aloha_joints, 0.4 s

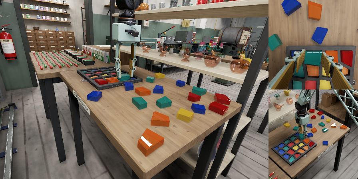R joints 2 48 104 0 28 -83, 801 -23 861, 0 0 -100, -99 14 0, 58. Torso joints 165. Camera 384 -637 1073, 58 72 -38, 80 -60 6
[0.028, 0.838, 1.819, -0.007, 0.488, -1.448, 0.33, 0.165]

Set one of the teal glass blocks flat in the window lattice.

[0.027, 0.855, 1.822, -0.007, 0.466, -1.448, 0.28, 0.165]
